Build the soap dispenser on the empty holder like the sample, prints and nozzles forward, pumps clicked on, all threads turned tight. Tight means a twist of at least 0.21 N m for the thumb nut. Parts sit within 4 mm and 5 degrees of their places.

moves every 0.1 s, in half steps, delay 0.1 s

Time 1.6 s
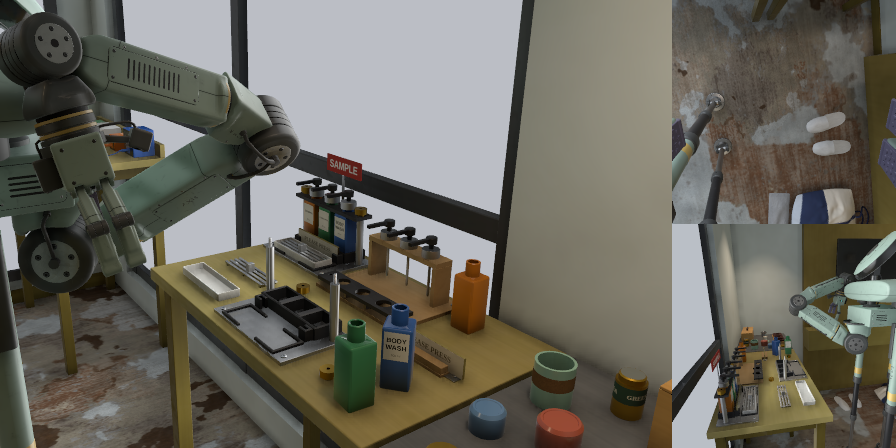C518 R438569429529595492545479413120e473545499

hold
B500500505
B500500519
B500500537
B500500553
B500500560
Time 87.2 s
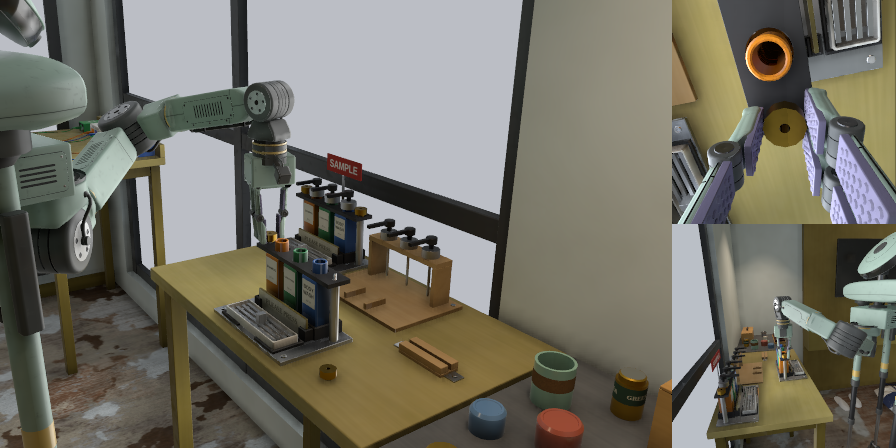C518 R470600546500600500405500468026e394561588

R499500502500616500500e498498499
R501500503500618500500e502504501
R501500503500616500500e502504501
R501500503500616500500e506508502
R501500503500614500500e500498500
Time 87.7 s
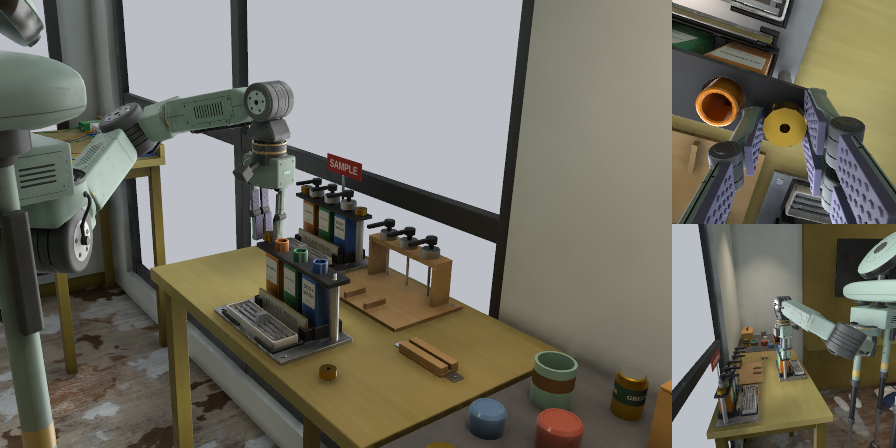C518 R470600546500600500425500567026e394562588

R501500503501616498500e500500500
R502500501501616498500e498498499
R502500501501608498500
R502500501500570500500e508514503
R504500501500526500500
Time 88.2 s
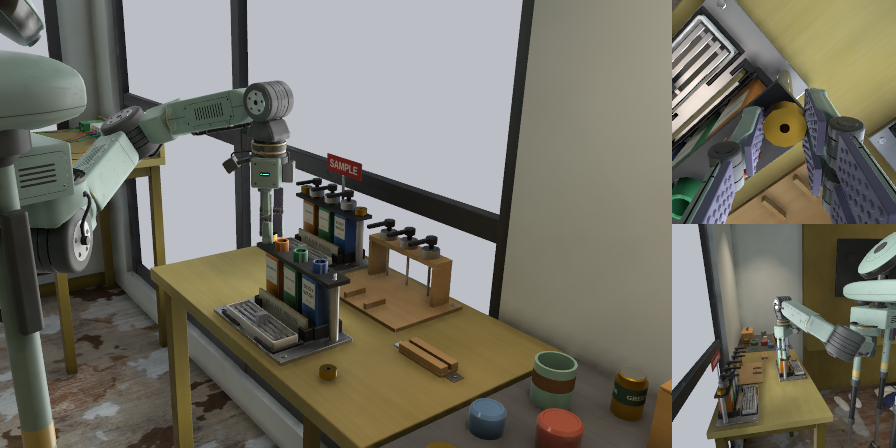C518 R470600546500600500515500599026e394563589

hold
hold
R500500500500500500500
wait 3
R502500501501452498510
R504500501501406498505
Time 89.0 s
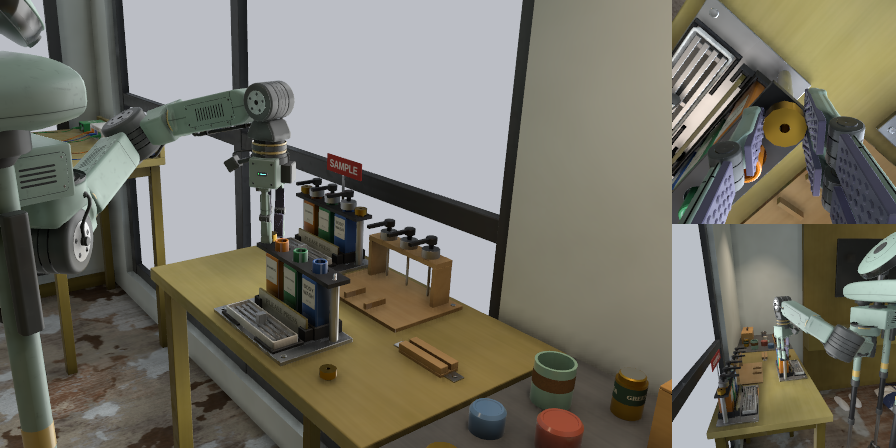C518 R470600546499600500520500598026e395564589

R504500501500384500500
R500500500500384500500e476442479
R500500500500384500500e483466488
R500498500500384500500e496496499
R500500500498386499500e500502500
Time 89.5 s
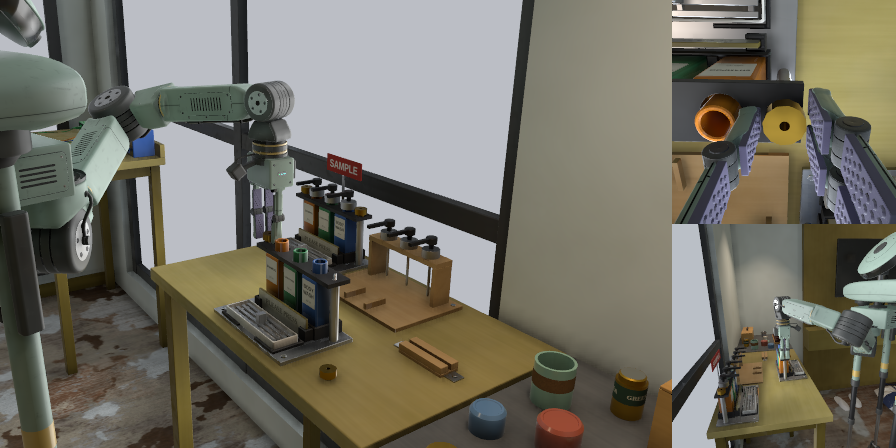C518 R471600547500600500424500565031e391553585

R500500500500384500500e499502502
R498500499500386500500e498498499
R500500500500384500500e498498499
R500500500500386500500e501506503
R500500500500382500500e500502500
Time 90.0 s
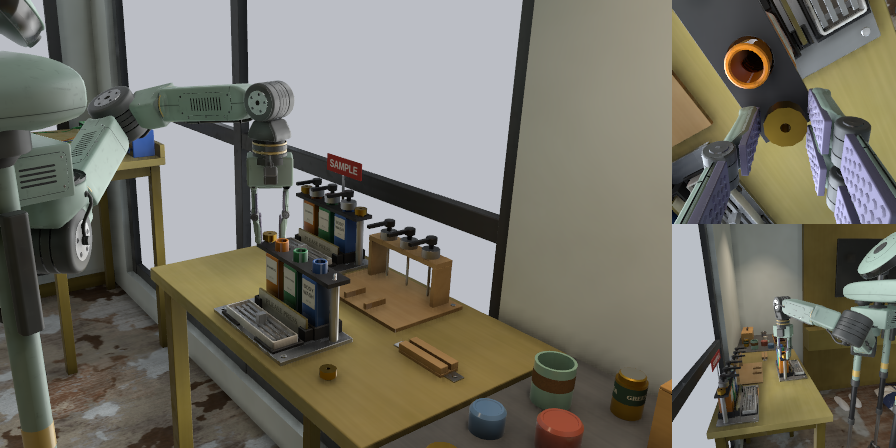C518 R471600547500600500402500479031e390553585

R500500500500384500500e498498499
R500500500500400500492e500498500
R500500500500476500500
R500502500500562500500e517544517
R500500500500606500500
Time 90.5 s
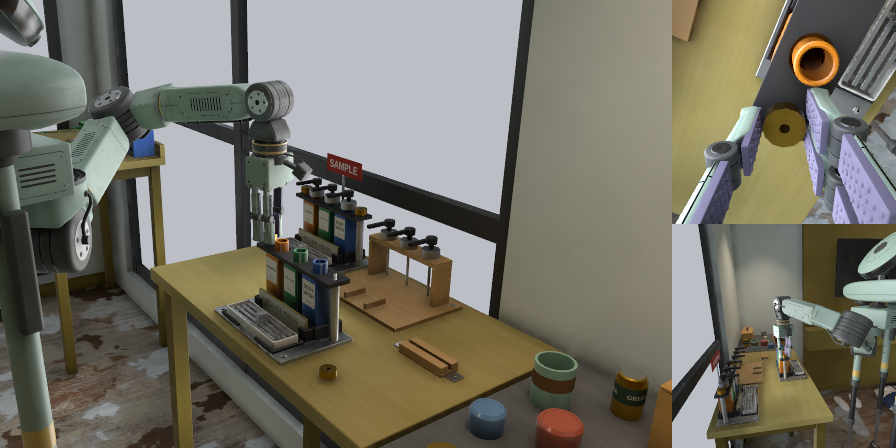C518 R471600547500600500447500415027e391554585

R500500500500616500500e514530509
R500500500500616500496e505512504
R500500500500616500500e500500500
R502500501500616500500e498496499
R502500501500616500500e502502501
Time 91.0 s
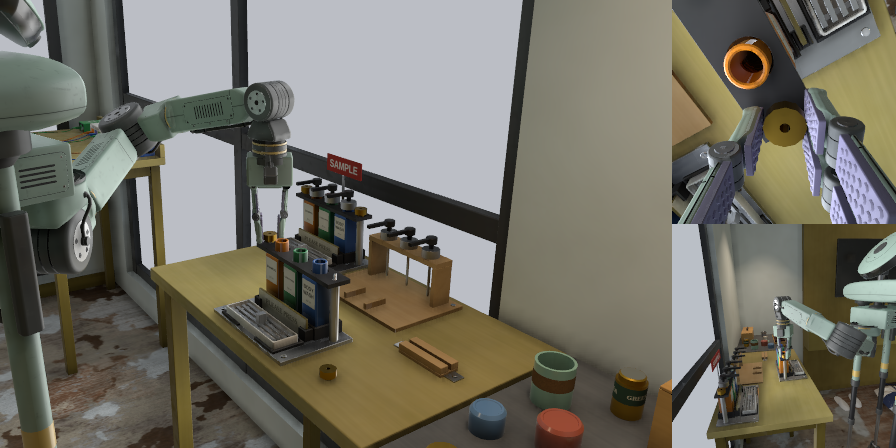C518 R470600546500600500400500499026e394561588

R502500501500618500500e501506503
R502500501500618500500e503510503
R502500501501614498500e498498499
R502500501501614498500e500500500
R502500501500616500500e500500500
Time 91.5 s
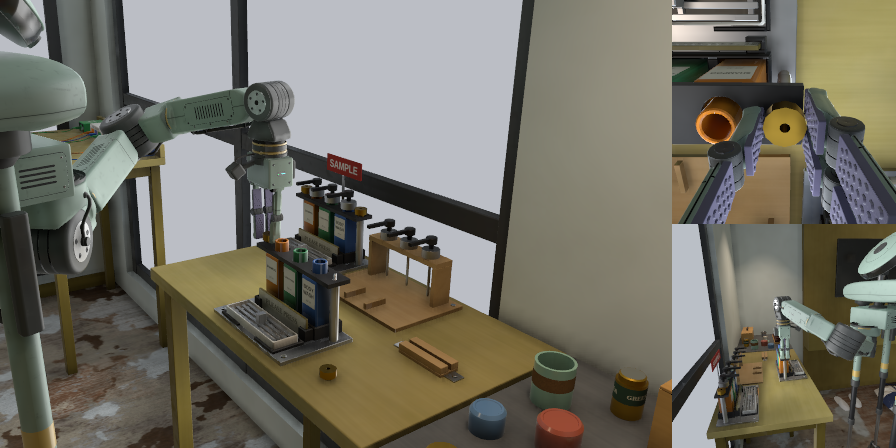C518 R470600546500600500458500591026e394562588

R502500501500602500510
R502500501501524498505e496494499
R502500501500438500500
R500498500500392500500
R500500500500384500500
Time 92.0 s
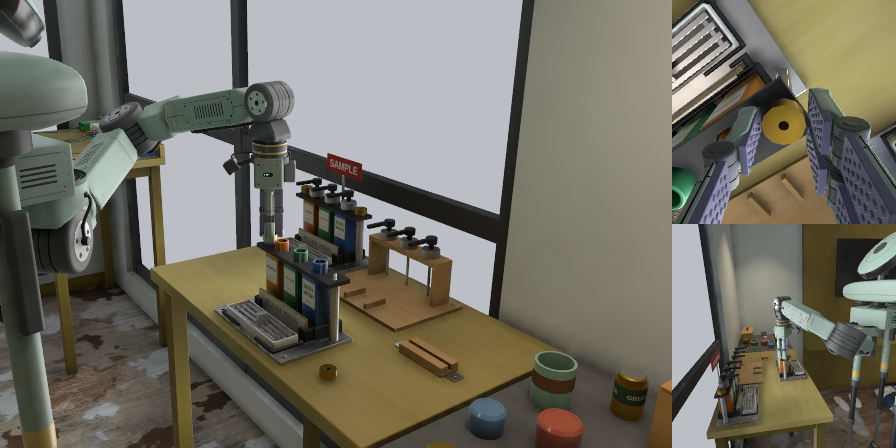C518 R471600547500600500488500599031e393560587

R500500500500384500500e485470488
R500500500500386500500e492484493
R500500500500384500500e496496499
R500500500500386500500e501508504
R500500500501382498500e499504502
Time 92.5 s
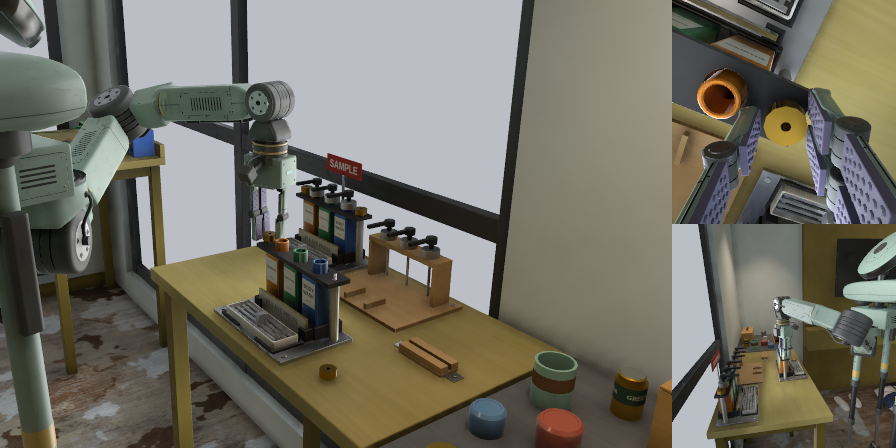C518 R471600547499600500408499540031e390553585

R500500500500382500500e500500500
R500500500500382500500e498498499
R500500500500384500500e499502502
R500500500500386500500e499504502
R500500500500402500492e501504503
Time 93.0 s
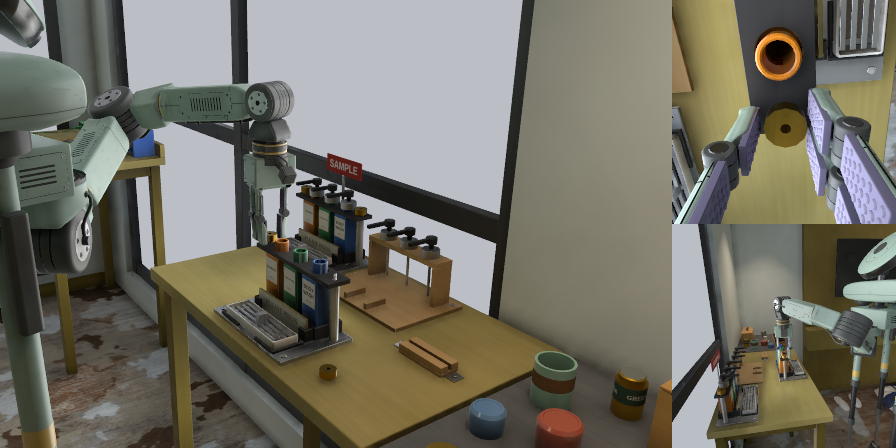C518 R471600547500600500420500439031e390553585

R500500500500476500500
R500500500500562500500
R500500500500606500500
R500500500500616500500e513532511
R500500500500614500496e507516505
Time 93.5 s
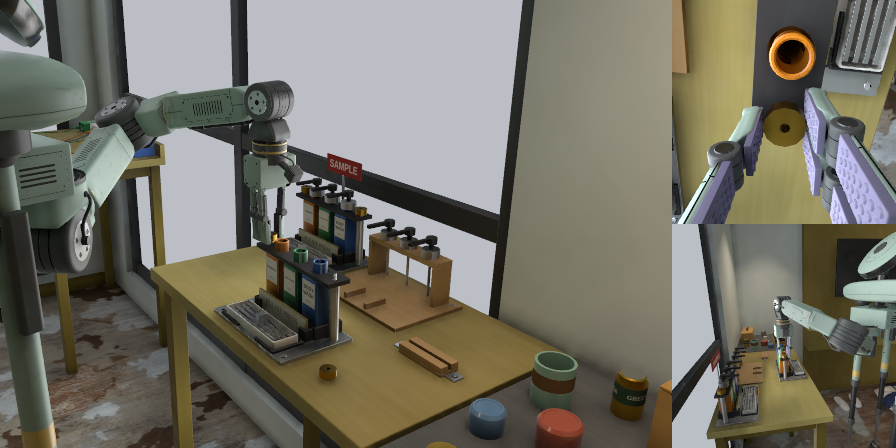C518 R471600546500600500419500441026e393560587

R500500500500614500500e502504501
R502500501500616500500e498496499
R502500501500614500500e500500500
R501500503500616500500e498498499
R501500503500614500500e500500500
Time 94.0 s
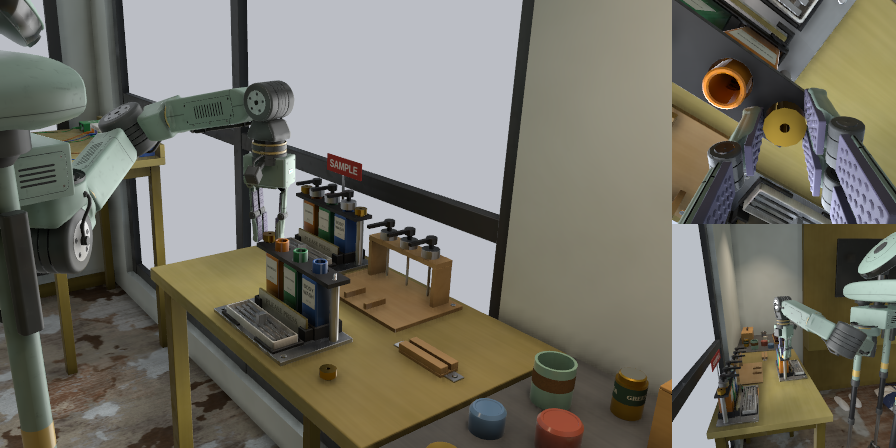C518 R470600546500600500409500541026e394562588

R502500501501614498500e498498499
R502500501501616498500e504508501
R504500501501618498500e502504501
R504500501500610500500
R504500501500568500500
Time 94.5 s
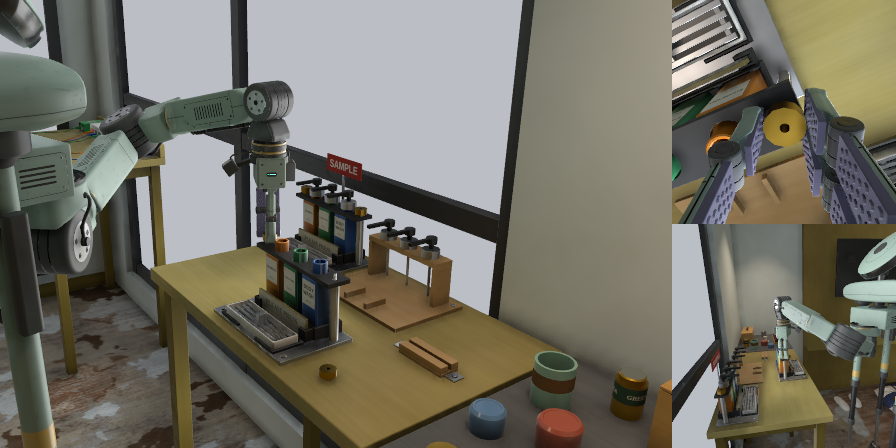C518 R470600546500600500489500599026e394562588

R504500501501528498500
hold
hold
R500500500500500500500
hold
hold
